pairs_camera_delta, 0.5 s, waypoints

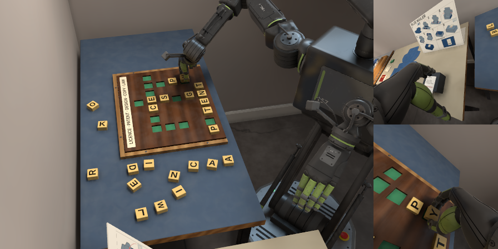R -8 -199 1565, -1 70 71, -19 -70 69, 29, tips 15 25 124, 24 69 125, 6 70 125, -10 43 56, -22 42 51. L 311 158 963, -1 71 71, 67 -52 53, 96, tips 15 12 123, 21 -106 124, 4 -106 125, -13 -107 122, -28 -104 102. Base. Camera 1016, 0 -70 -71

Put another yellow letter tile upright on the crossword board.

R: position x=-1 y=+9 z=+9 rotation rx=-0.1 ry=+0.4 rz=+0.3 grip=-15 thumb thumb_x=+2 thumb_y=+15 thumb_z=-4 index index_x=-1 index_y=-9 index_z=-2 middle middle_x=+0 middle_y=-7 middle_z=-2 ring ring_x=+0 ring_y=-1 ring_z=+0 little little_x=+0 little_y=+0 little_z=+0 | L: position x=+0 y=+0 z=+0
